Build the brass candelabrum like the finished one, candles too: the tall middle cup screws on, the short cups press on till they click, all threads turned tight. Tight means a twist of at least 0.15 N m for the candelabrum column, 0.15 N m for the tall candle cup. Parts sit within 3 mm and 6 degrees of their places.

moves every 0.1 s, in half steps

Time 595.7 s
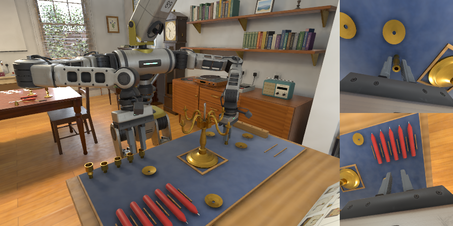C520 R477578379511598485420500440025e400522396 L571614462500600500433500425017e591532527

hold
hold
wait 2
L500486500
L500470500
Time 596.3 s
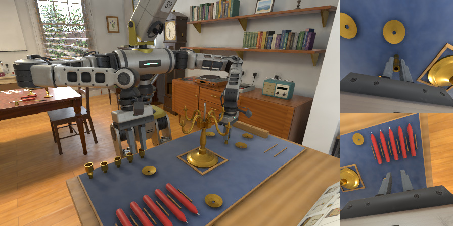C520 R477578379510598485420500440025e400522396 L571612462500600500433500425017e591532527

L500460500
L500456502500498500500
L503448512500490500500
L505440525500482500500
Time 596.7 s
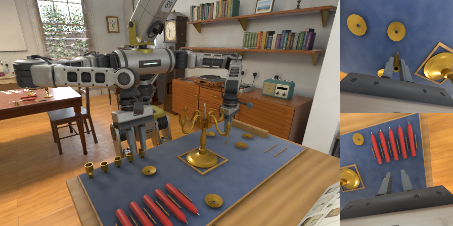C520 R477578379510598485420500440025e400522396 L571603463500600500436500423017e591529530

L501418528500476500500
L492396523500472500500
L477386506500472500500e497458508
Re502492500 L463386486502472500500
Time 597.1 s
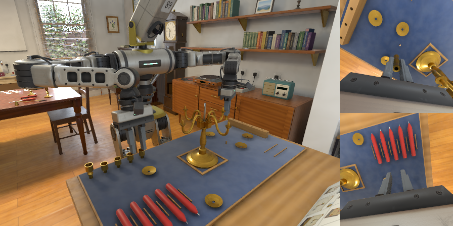C520 R477578379510598485420500440025e400522396 L569583468500600499451499413017e591522537

L451392467502474500500
L445400450500476500500
L440412439500478502500
L437420429500478502500
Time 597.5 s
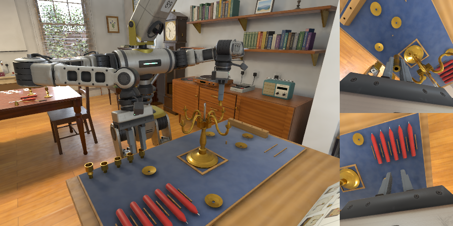C520 R477578379510598485420500440025e400520396 L556560457500600500470500405017e590512523

L434430423500480500500
L432440416500480500500
L433454412500480500500
L435468415500482500500
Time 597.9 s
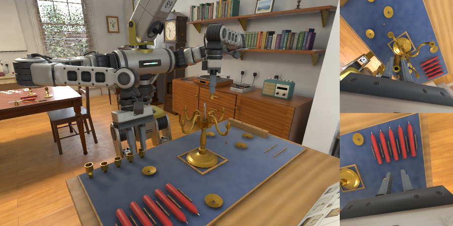C520 R477578379510598485420500440025e400520396 L542548439500600501485501401017e583504501

L449486432498486500500
L467498452498490502500
L484504476
hold
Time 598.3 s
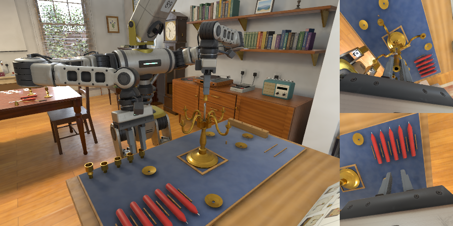C520 R477578379510598485420500440025e400521396 L536547430499600500491500400017e576502489

hold
hold
L500506500
L500514500
L500518500
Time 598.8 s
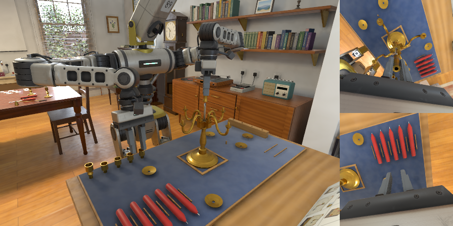C520 R477578379511598485420500440025e400521396 L536548430499600500490500400017e576502489

L500516500500500498500
L500510500
L500504500
hold
